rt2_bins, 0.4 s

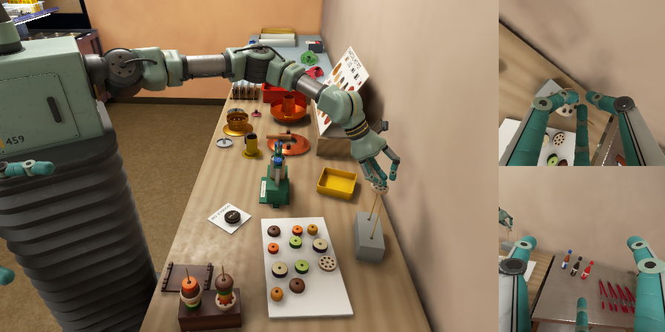R 500 -5 506, 63 77 -7, 76 -63 -14, 142, tips 0 -82 147, 71 41 147, -71 41 147. L 442 789 226, 48 37 -80, 63 49 60, 14, tips 0 15 147, 13 -7 146, -13 -7 146. Base. Camera 886 129 764, -73 38 -57, 47 88 -2

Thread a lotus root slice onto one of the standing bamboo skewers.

0 128 128 128 128 128 128 0 128 128 128 128 128 128 128 128 128 127 127 127 128 128 128 227 128 128 128 128 128 128 128 128 128 128 128 128
